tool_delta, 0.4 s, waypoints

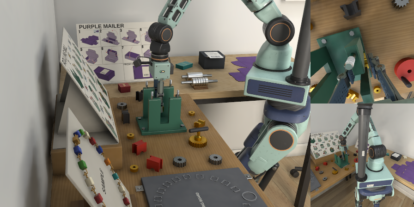R 25 570 1267, 0 100 0, -21 0 98, 34. Base. Camera 633, 1 41 91, 100 -3 0

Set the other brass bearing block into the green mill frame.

R500500464 B500500500
